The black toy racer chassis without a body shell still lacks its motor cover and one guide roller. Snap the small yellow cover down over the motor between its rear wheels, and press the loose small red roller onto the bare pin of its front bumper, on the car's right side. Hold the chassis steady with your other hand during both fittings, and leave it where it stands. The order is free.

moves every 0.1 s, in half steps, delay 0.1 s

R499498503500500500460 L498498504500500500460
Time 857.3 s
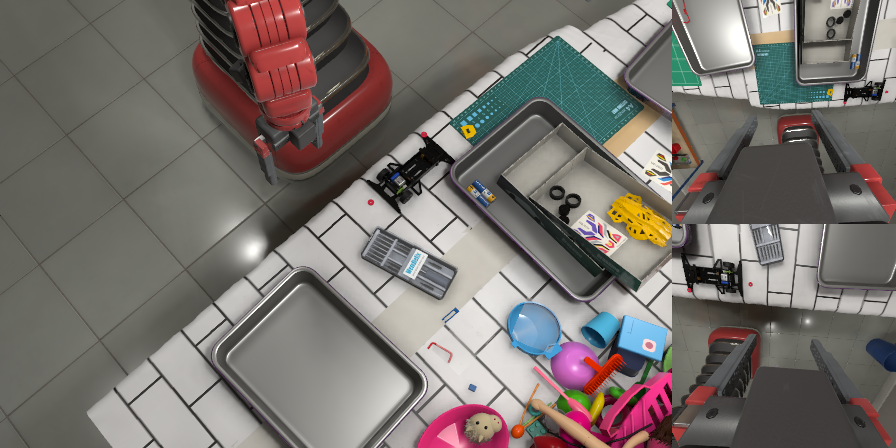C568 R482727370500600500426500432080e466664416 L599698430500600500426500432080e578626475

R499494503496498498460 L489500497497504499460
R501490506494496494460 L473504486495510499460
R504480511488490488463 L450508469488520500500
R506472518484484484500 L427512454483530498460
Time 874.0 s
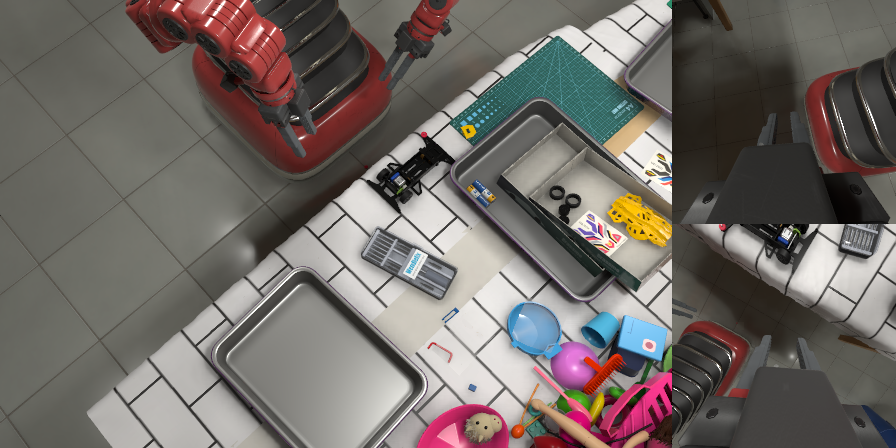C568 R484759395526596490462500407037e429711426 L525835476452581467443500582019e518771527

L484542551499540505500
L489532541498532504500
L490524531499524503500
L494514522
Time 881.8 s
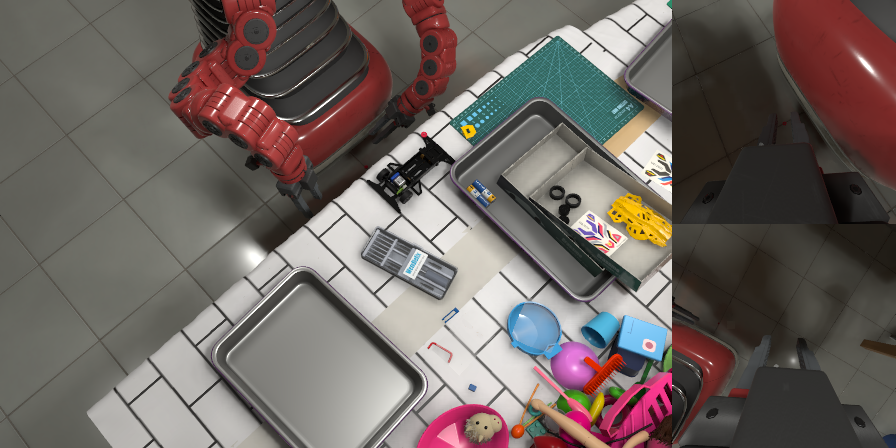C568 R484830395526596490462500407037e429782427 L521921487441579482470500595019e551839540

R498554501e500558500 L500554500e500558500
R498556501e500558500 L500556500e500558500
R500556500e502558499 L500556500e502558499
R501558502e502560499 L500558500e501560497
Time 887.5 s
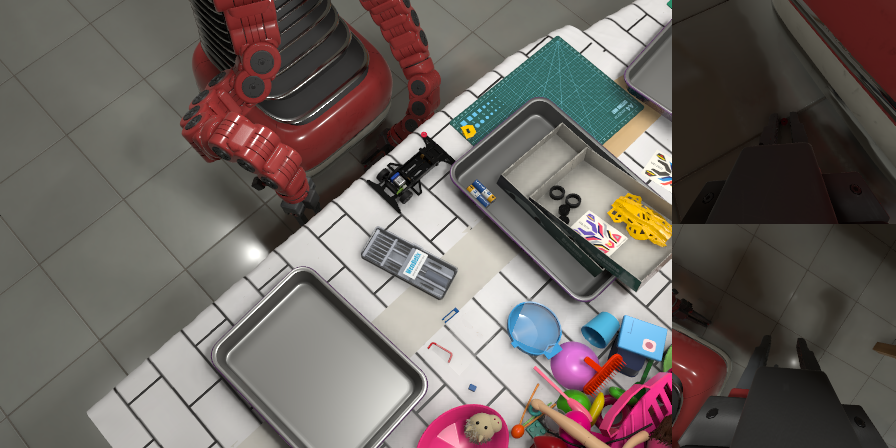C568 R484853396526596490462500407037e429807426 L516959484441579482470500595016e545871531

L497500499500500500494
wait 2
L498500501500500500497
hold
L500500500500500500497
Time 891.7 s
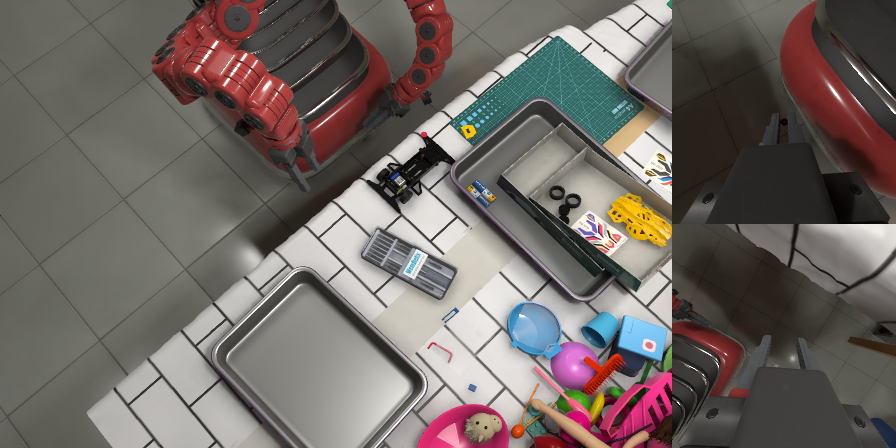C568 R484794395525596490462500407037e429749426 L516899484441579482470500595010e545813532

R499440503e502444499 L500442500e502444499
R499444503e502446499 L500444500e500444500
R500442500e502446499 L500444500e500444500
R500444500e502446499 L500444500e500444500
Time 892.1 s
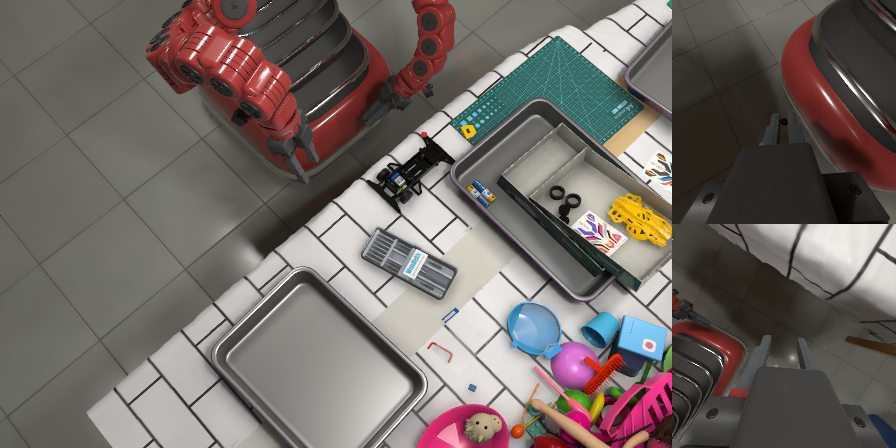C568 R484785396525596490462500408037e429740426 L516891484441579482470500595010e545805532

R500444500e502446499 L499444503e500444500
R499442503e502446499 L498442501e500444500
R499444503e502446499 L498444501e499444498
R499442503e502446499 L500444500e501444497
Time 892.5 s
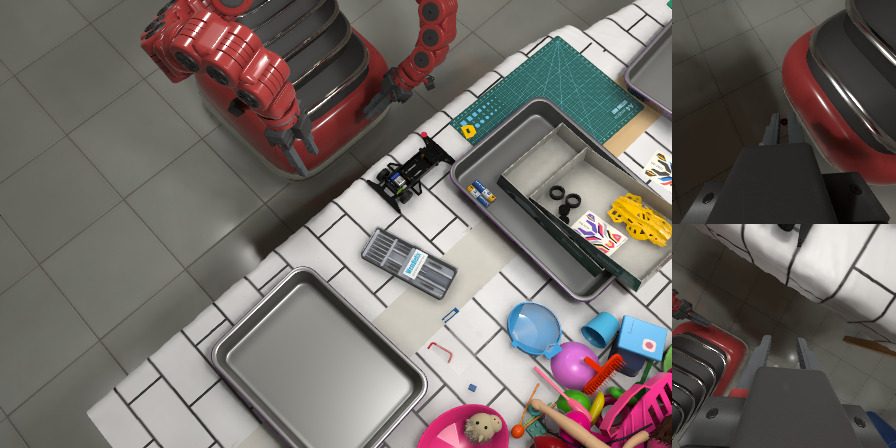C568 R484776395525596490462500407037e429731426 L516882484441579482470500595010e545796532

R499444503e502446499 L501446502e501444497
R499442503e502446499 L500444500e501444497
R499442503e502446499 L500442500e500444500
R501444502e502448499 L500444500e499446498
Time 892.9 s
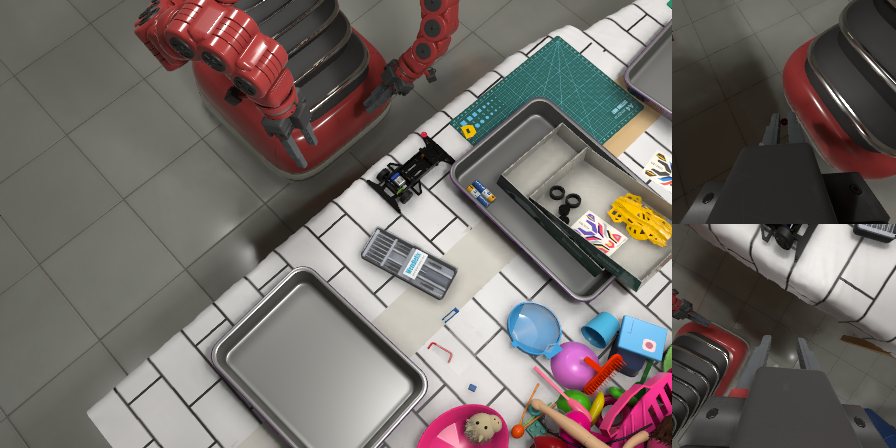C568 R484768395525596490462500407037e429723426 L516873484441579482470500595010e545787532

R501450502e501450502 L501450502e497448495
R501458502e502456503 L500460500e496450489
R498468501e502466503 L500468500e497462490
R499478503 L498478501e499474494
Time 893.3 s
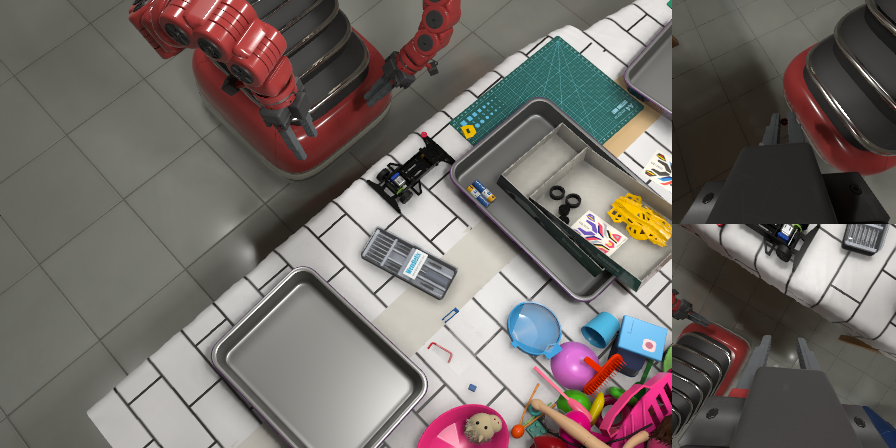C568 R484760395526596489462500408037e429715426 L516866484441579482470500595010e545779532

L498486501e499486498
R499492503 Le500494500
hold
hold
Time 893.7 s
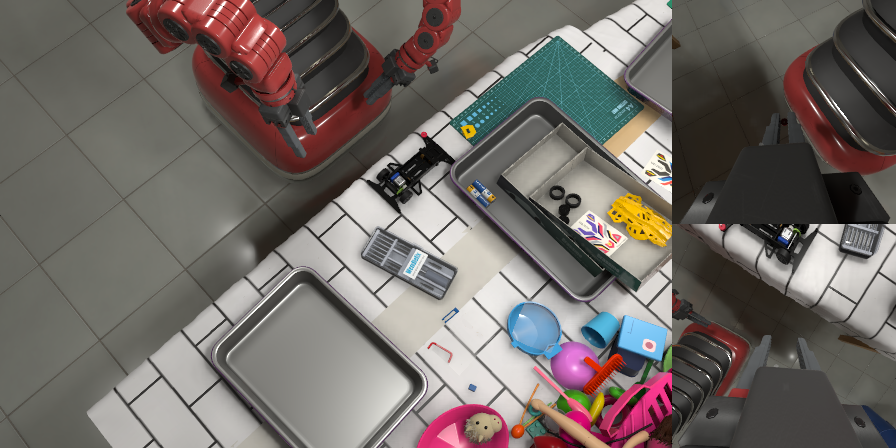C568 R484759395526596489462500408037e429712426 L516864484441579482470500595010e544776531

L502494499
L507484492499492498500
L512466481499484498500
L519444468499472498500
L526424457501462497500
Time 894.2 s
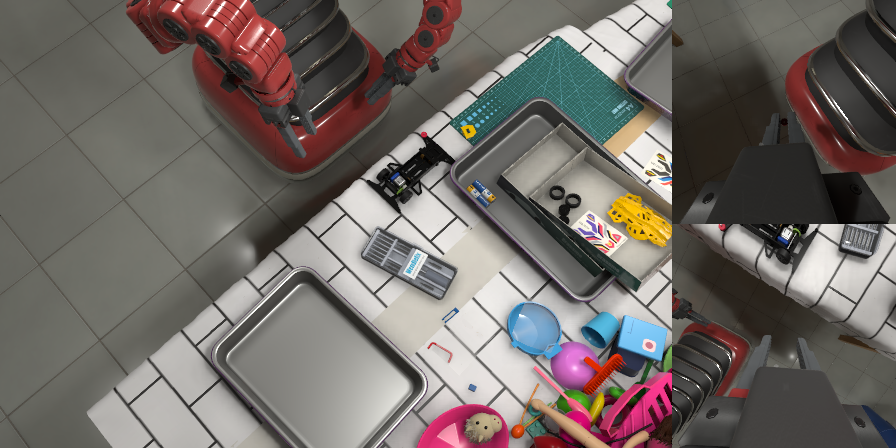C568 R484759395526596490462500407037e429712426 L517863483442579480467500594010e545776533

L527412452501454497500
L529404446501450497500e526458540
L526402445502450499500
L521402444502450499500
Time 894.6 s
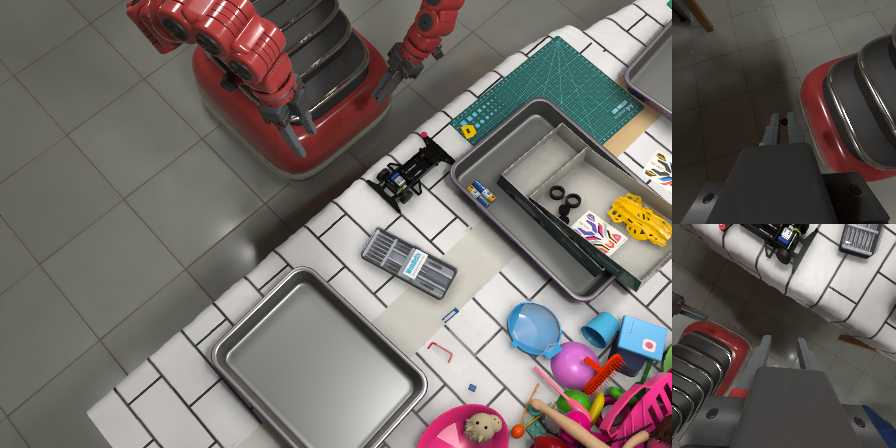C568 R484759395526596490462500407037e429712426 L521850475450581468447501585010e548771540

L516402444500450500500
L514402445500448500500
L512402445500448500500
L511402443500450500500
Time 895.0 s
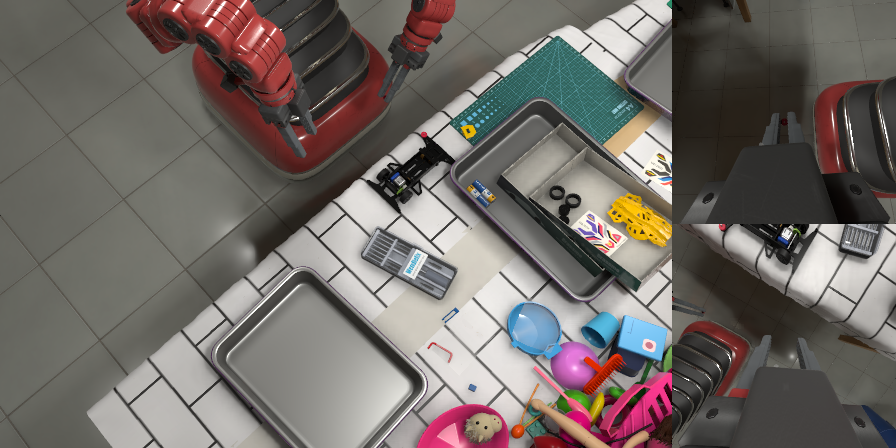C568 R484759395526596490462500407037e429712426 L525835467461582458426500568010e552763543

L508402442500450500500
L508402442500450500500e495464475
L511402443502448499500
L511402443500448500500
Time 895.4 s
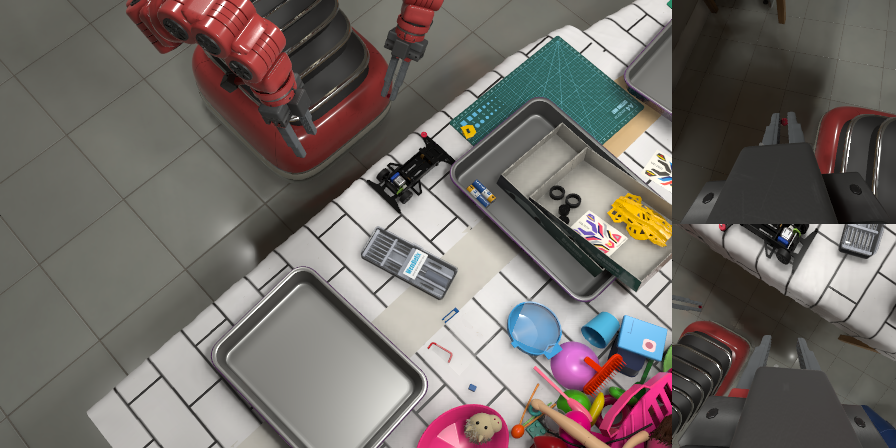C568 R484759395525596490462500407037e429712426 L526821458475583450411500545010e552756541

L511400440498448501500
R499496503 L513400444498448501500
R504486502499498498500 L513398444497450502500
R510476501499496494500 L513394444496450500500
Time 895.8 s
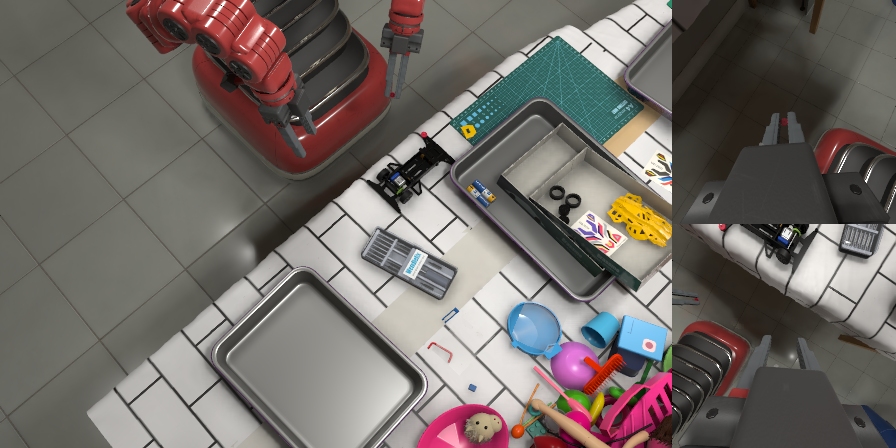C568 R484759395525596490462500407037e429712426 L527806449489583445402500519010e548754534

R525470499497490488500 L512392445493450500500
R542470496496484481500 L508392447491448501500
R563476493494482478500 L505388446487450498500e464464414
R580484490495480475500 L505388446487450498500
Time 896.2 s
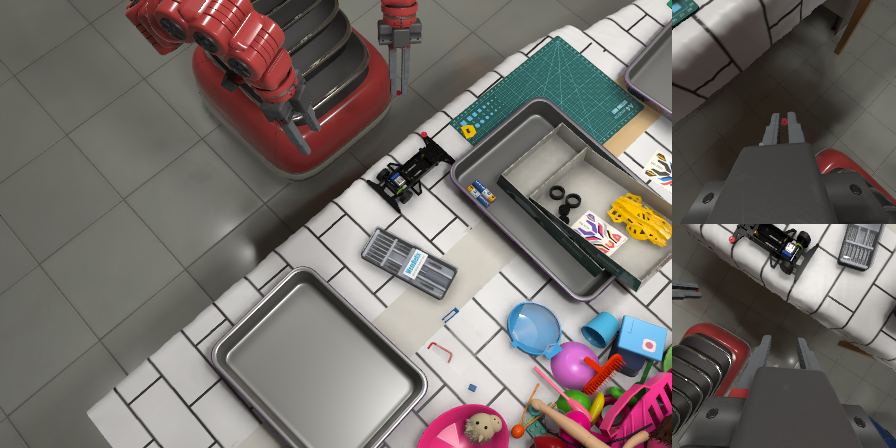C568 R487755395531595490466501406037e429711425 L529789440505581442400500492010e542751523

R590494487496480477500 L508388442484452496500
R597500487496480477500 L510388434481454495500
R599506486494482478500 L517396425479456492500
R599512486494484478500 L526402413475456489500
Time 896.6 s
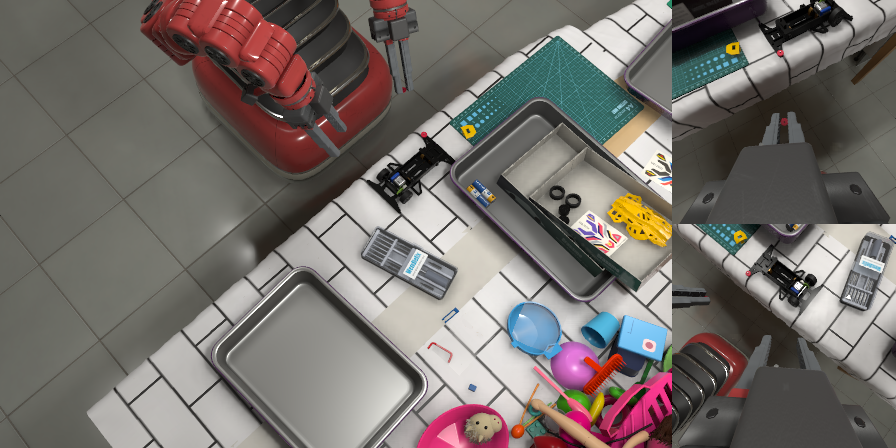C568 R501754393543590492477503403037e435715422 L530773430522576439406500466010e536745509

R597518487495484480500 L538418402473458486500
R595524488495484480500 L549434390472462484500
R595528488494484478500 L560460384473466481500
R591532489494482478500 L568486386473472481500
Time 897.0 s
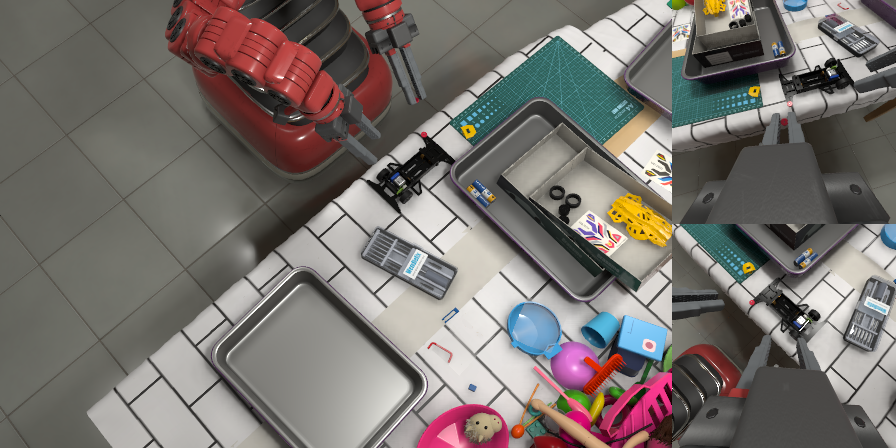C568 R516757390554584495486503401037e445721420 L535760415540566437416500446010e530737495

R578534491493484481500 L567510401476480482500
R565530492494486482500 L559530419482488485500
R546526496494490485500 L546538443487494489500
R532522500496492489500 L533538462490496492500
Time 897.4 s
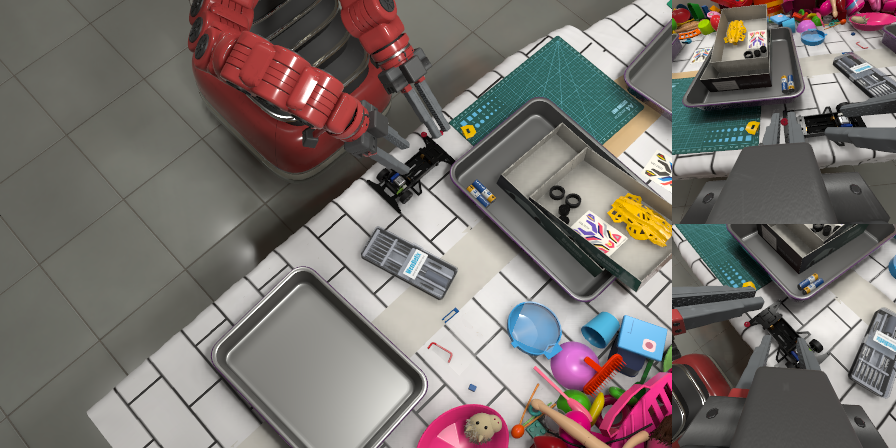C568 R529762389563578499496502400037e453728420 L545760398554555436424499435010e524738486

R521518500 L524532477494498497500
R514512501 L515526486495500499500
R510510501 L512520493
R505508501 L509514495
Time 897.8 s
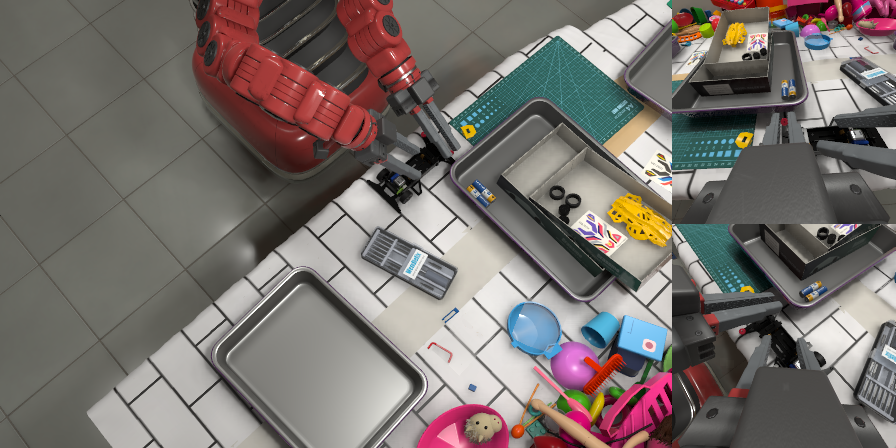C568 R533766388567575500500500400037e455732421 L550765393557551435426499433010e522741484

hold
L503502501498500501500
hold
hold
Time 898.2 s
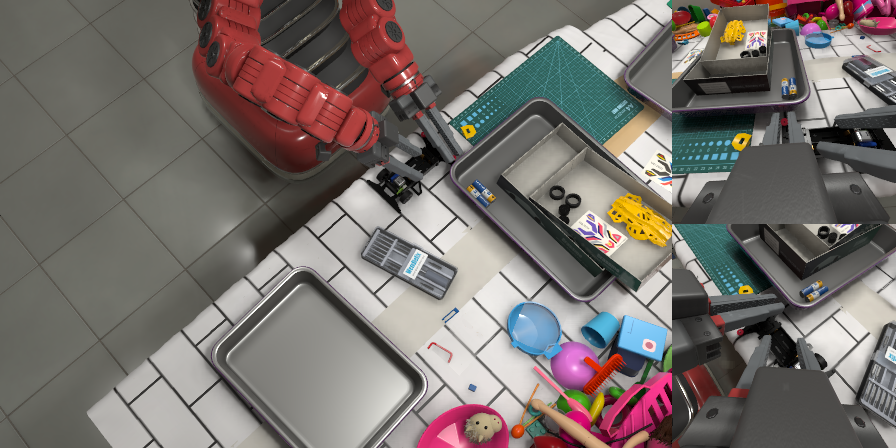C568 R534767388567575500500500400037e456733421 L551767392557550435425498433010e522742484

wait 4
L502496503
hold
hold
hold
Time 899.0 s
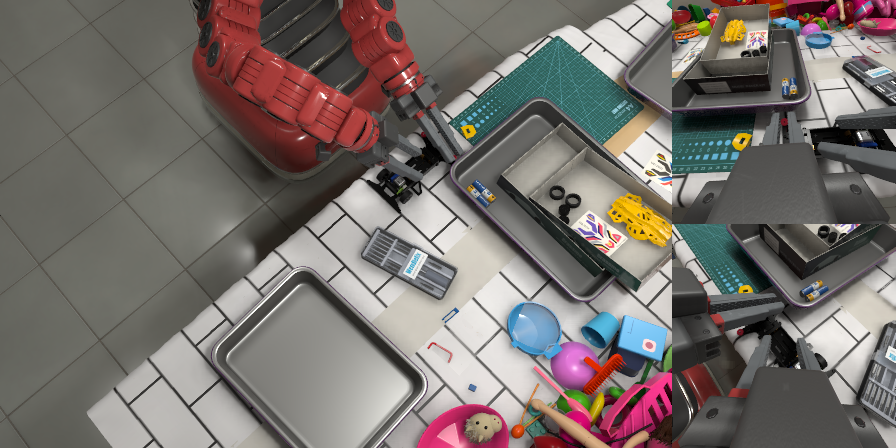C568 R534767388567575500499500400037e456733421 L551767392557550435425498433010e522742485

hold
R501500502
R501506502
R501510502
R501514502
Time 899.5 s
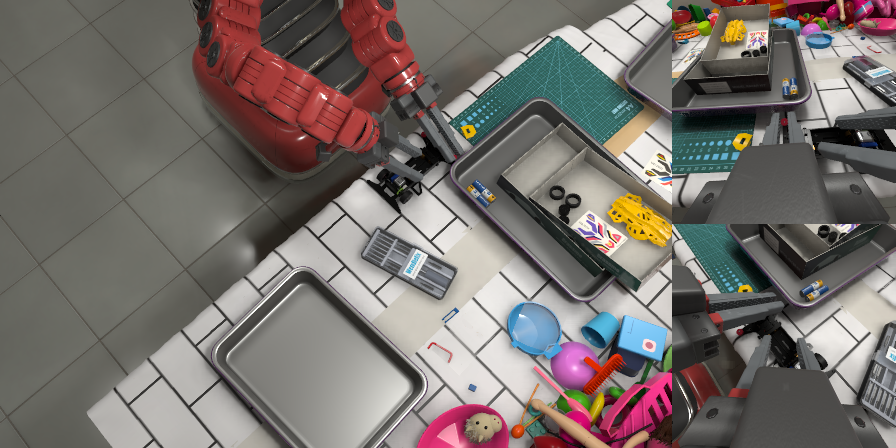C568 R534767388567574499499500400037e456733421 L551767392557550435425498433010e522742485

R501516502
hold
hold
hold
R501516502 L501502497501500502500
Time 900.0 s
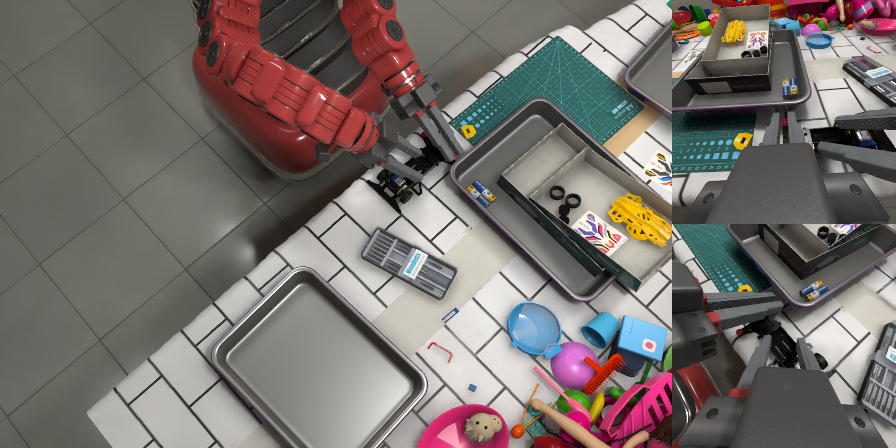C568 R534768388568574499499499400037e456734422 L551767392557550435425498433010e522742485

L502506496502502503500
L503508494
L504508495
L504506495
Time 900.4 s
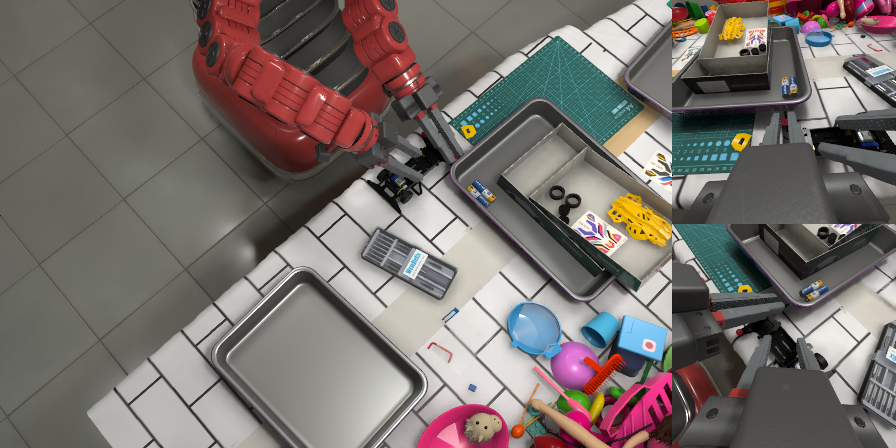C568 R534768388568574499499499400037e456734422 L551768392556551435425497434010e522742484

L504504495
L504504495
L505502497503500501500
L505504497511500510500
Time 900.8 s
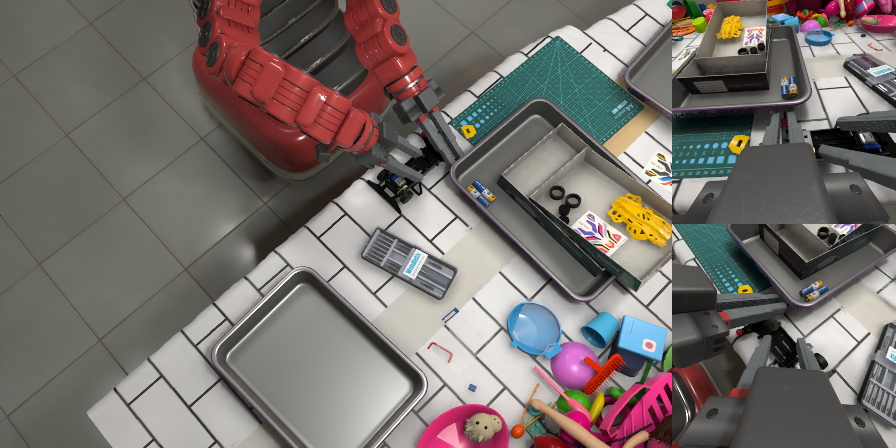C568 R534768388568574499499499400037e456734422 L552769391556551434425497434010e522742484

L506504499520500518500
L506506499530500527500
L504508500533500529500
R500516504 L502506499534500531500
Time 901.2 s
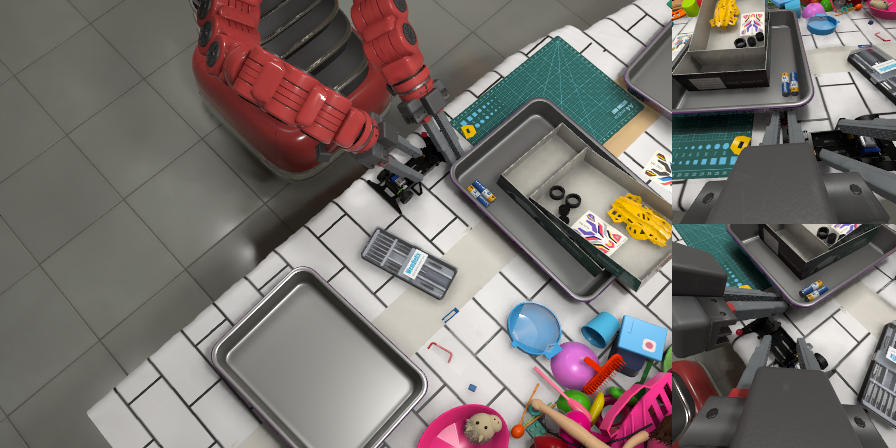C568 R534768388568574499499499400037e456734422 L552769390550563441425497433010e523738480

L500504500533500529500
R499516503502498503500 L500500500525502523500
hold
hold
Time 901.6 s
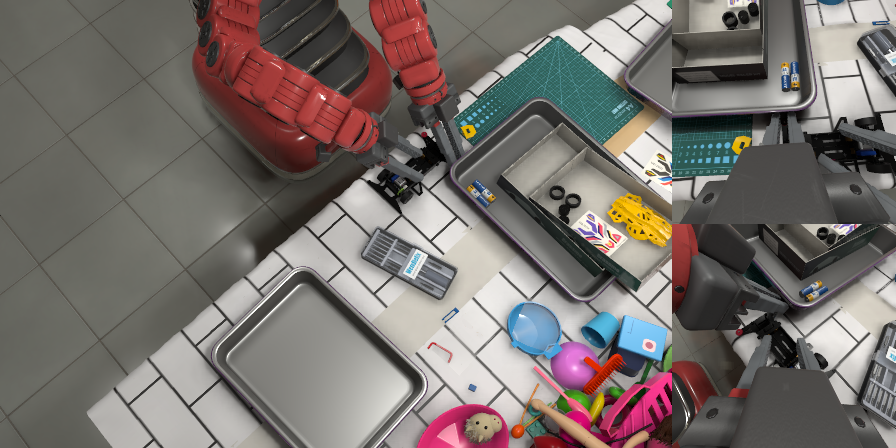C568 R534768388568573499499499400037e455734422 L552770390540579453426497433010e523728471

L500498500501500502500
hold
hold
hold
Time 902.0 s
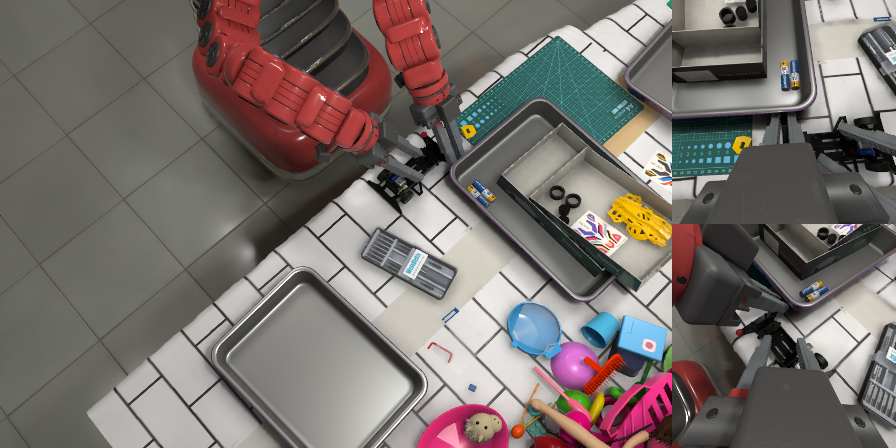C568 R534768388568573499499499400037e456734422 L552770390539580454426497433010e523727470

hold
L499498498
hold
hold
hold
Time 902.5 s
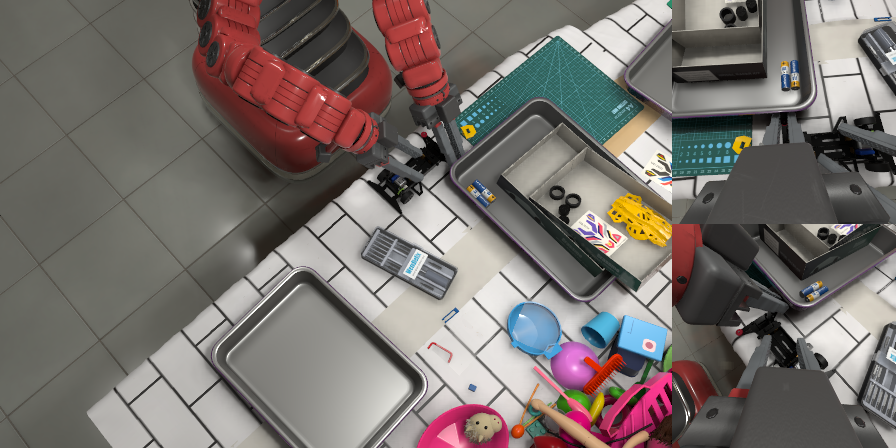C568 R534768388568573499500499400037e456734422 L552770390539580454426497433010e523727470

L499502498
L499508498
L499514498
L501520497
R499518503 L501522497
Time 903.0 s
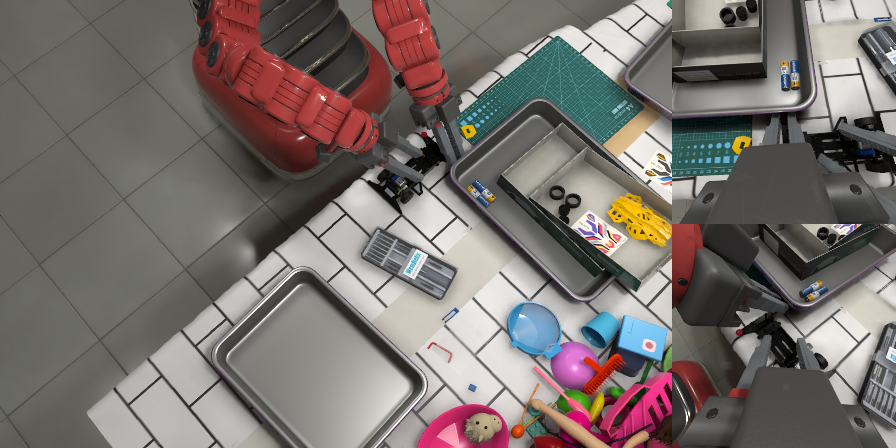C568 R534768388568573499499499400037e456734422 L552770390539579453426497433010e523727470

L501520497
hold
L499516498
hold
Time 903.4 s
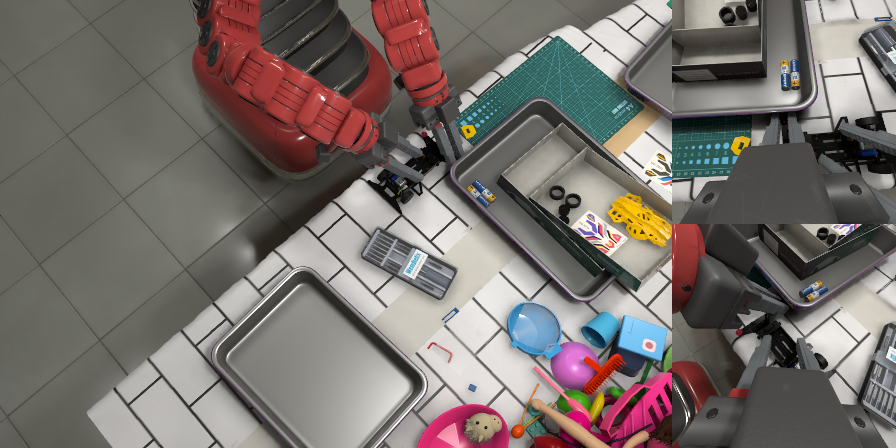C568 R534768388568573499499499400037e456734422 L553771390539579453426497433011e523728470

hold
L499508498
L499502498501500502509
L499500498
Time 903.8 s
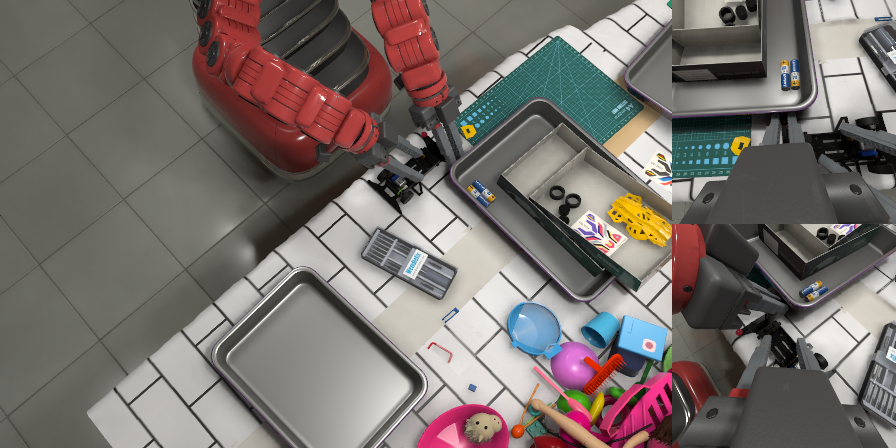C568 R534768388568573499499499400037e456734422 L553771390539579453426497433010e523728470

hold
hold
R499516503 L501496502
R499506503 L497488506
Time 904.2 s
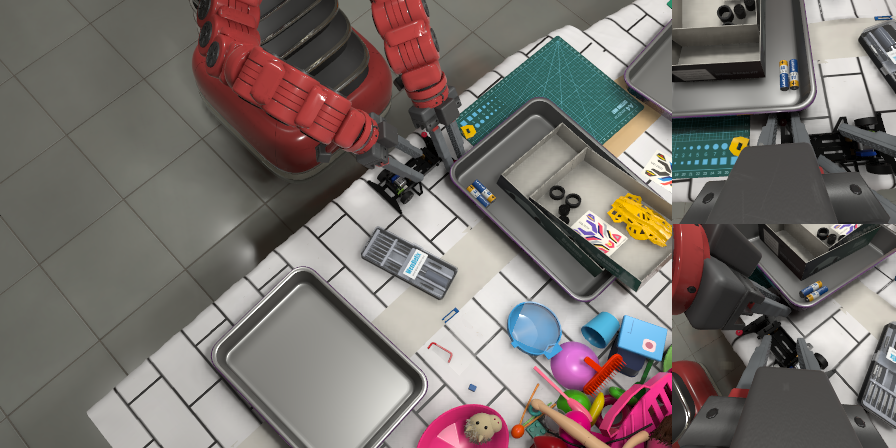C568 R534768388568573499499499400037e456734422 L552771390539579453426497433020e523728470

R498494504502500503500 L493480511
R493480504502504503500 L490470515500502500500
R488468507502510503500 L490462522500504500500
R488458512500522504500 L491452536500510500500
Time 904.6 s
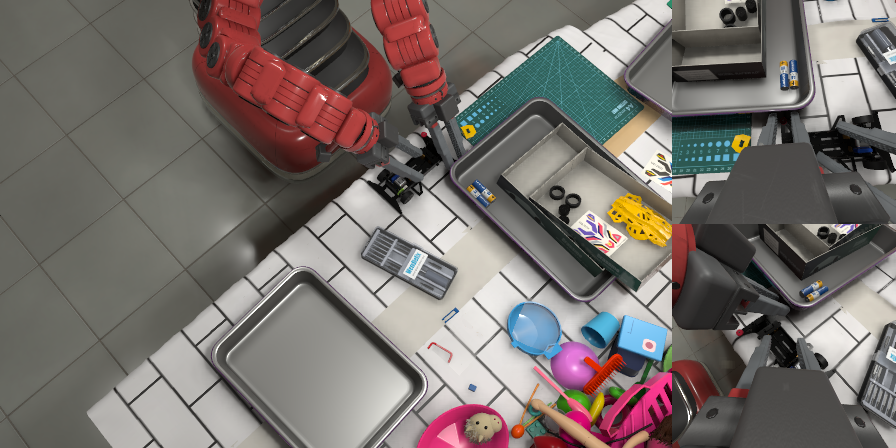C568 R534767388567574499499500400037e455734421 L552769391539579453426497433020e523727471

R491456517500534504500 L493446551499518498494
R501460522502544503500 L499446566499524498500
R512466528502548503497 L504450574499526498500
R525470532504548502500 L512460581499526498495
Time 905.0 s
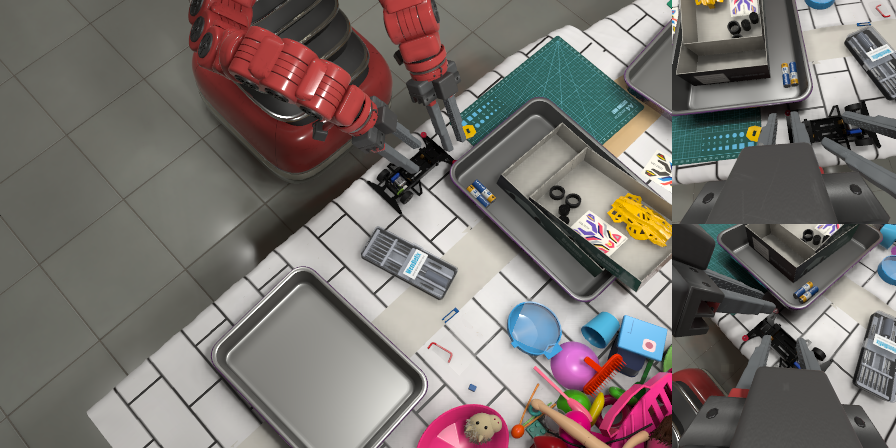C568 R532761390564576489483500401037e452730424 L550761397536579450421497439014e531727477

R535472535502548503500e528466521 L521468583499526498500e590498575
R541476539502548503500e543466519 L531474581499524498497e597486583
R546482540502548503500 L541480578499524498500e603476590
R552488541504548502500 L551490575499524498500e601476594
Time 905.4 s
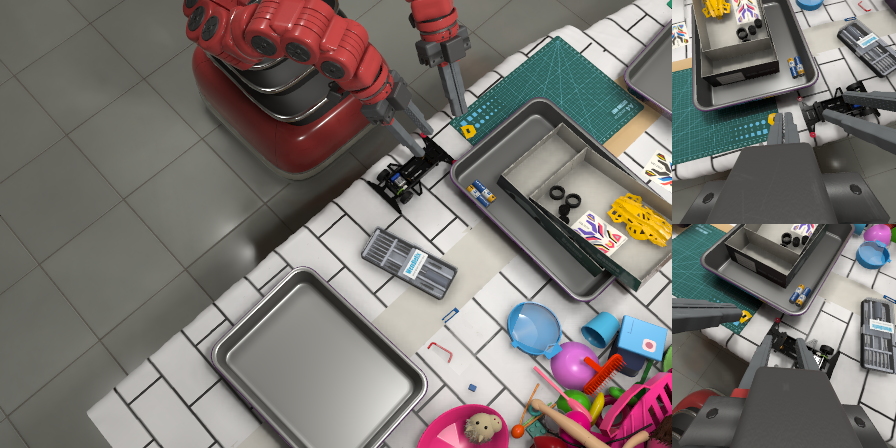C568 R537757394557578474458500409034e455725427 L553755409529577444413497450000e544727488

R554494540504548502500 L556494572499524498500e592484594
R553500539502550503500 L564498567500524500500
R554504538502550503500 L568498560499524498500
R553508536502550503500 L573500554497524499500
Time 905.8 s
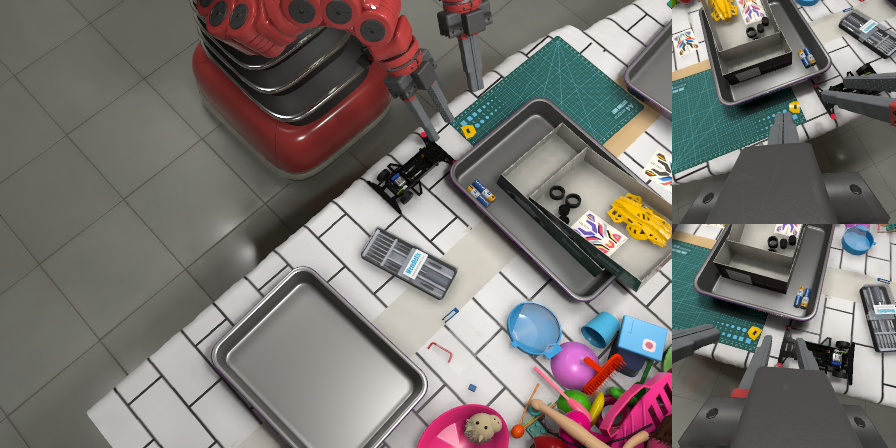C568 R545756400547579461436501423034e468722431 L561754420523577440408498462000e559724502

R551514533502550503500 L576500551497522499500
R546520527502550503500 L578500550497522499500
R541526522500548504500 L574498547497522499500
R530526515500542504500 L564496542497520499500
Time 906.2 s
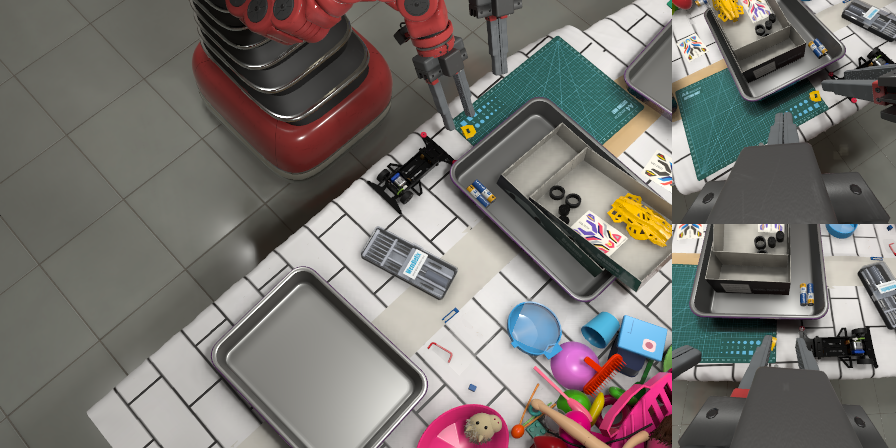C568 R553758405534581452418500443034e485722437 L573754428516576437404498474000e569725514

R520526511500534504500 L549496536499518498500
R513526502499524503500 L534494526499514498500
R510526501499516503500e535522528 L521492520499510498500
R505524497 L515494514499506498500
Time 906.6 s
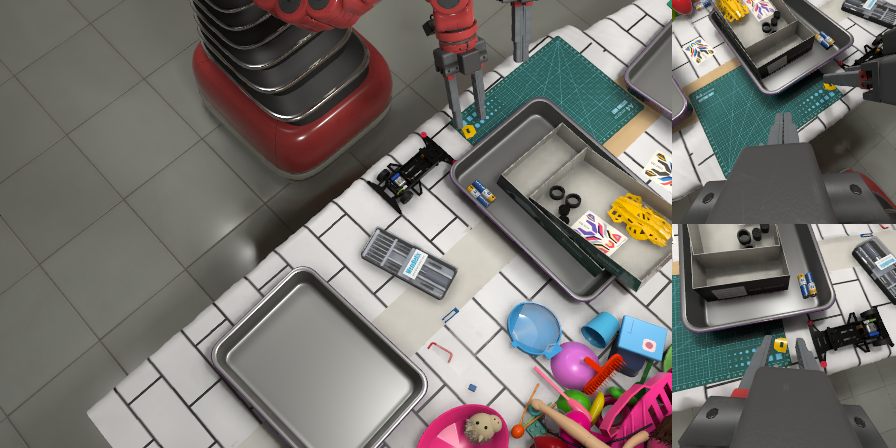C568 R558763407522582446408499461034e497724444 L582754434510575435401499484000e574725522

R503520498500504500500 L509494511499504498500
L507496508
hold
hold
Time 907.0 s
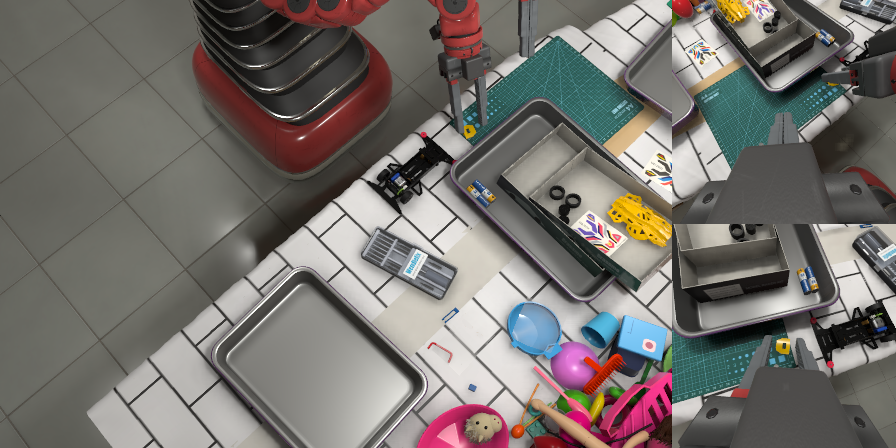C568 R559767407519582446406498465034e500727446 L584753436508575435401499487000e576725524

R498500501
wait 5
R497498499 L497498502
hold
hold
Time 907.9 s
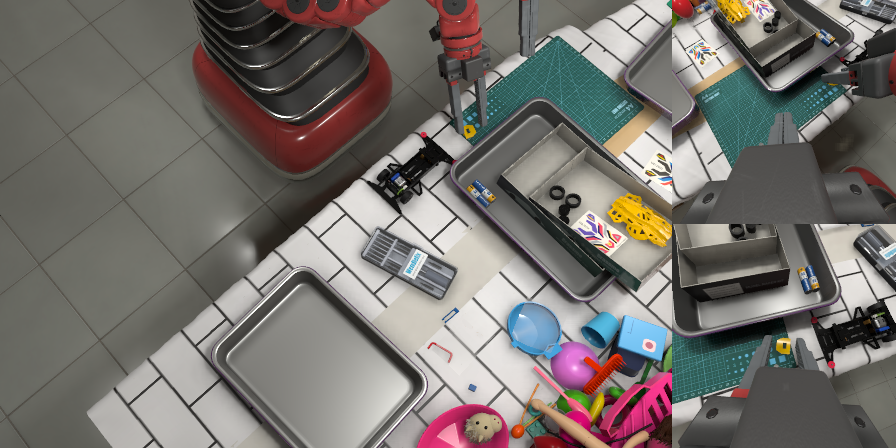C568 R559767406519582446407498465034e499727446 L584753436508575434401500487000e576725524

hold
R497504499499500498500
R497510499500500496500
R497514499
R497512499
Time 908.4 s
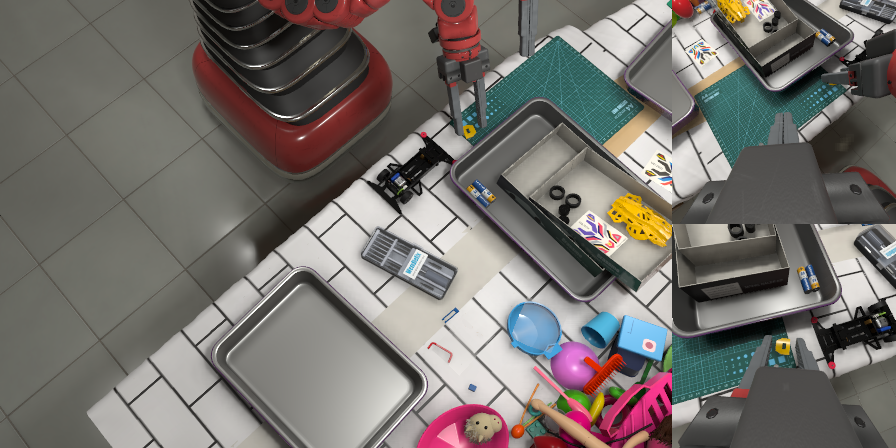C568 R559768406520581445407499465034e499728446 L584753436508575434401499487000e576725525

R498510501
R498506501
hold
hold
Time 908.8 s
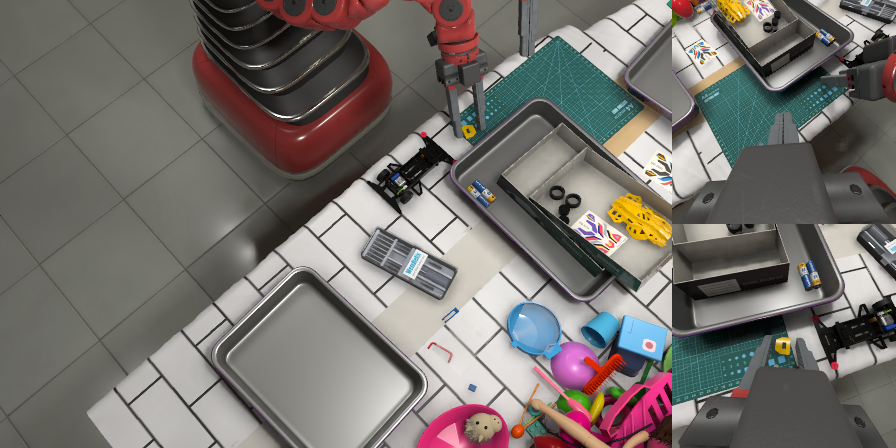C568 R559770406521581445407500465034e498729446 L584753436508575434401499487000e576725525

R500498500499500498482
hold
hold
R498498501 L498496501
